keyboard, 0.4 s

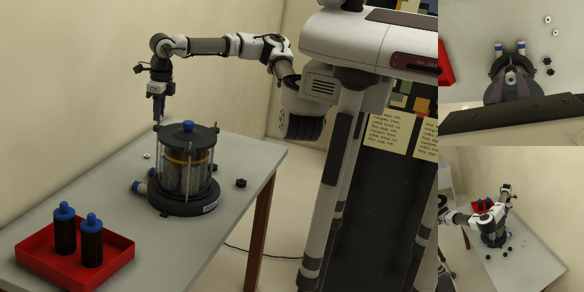R -133 613 1457, -1 100 2, 26 -1 97, 21. Base. Camera 880, 4 43 90, 100 -9 0

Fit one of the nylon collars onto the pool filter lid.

> f9 x21
